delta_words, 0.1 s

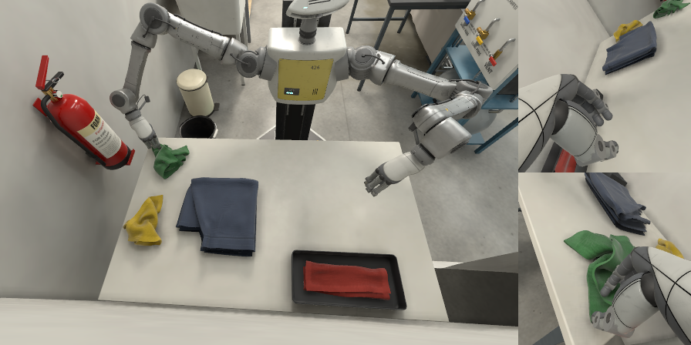R -513 901 662, 1 100 -2, 57 -3 -82, 14, tips 15 29 134, 17 72 135, 7 47 80, -11 43 71. L 353 726 353, -10 99 -4, 90 11 42, 32, tips 15 -27 134, 25 -75 135, 7 -75 135, -12 -75 131. Base. Camera 919, -4 87 49, 100 4 0

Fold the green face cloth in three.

R down 2 tipaway 0 close 10t501509498i501491498m500500498r500501498 L right 0 close 1t500500500i500499500m500499500 B500500500
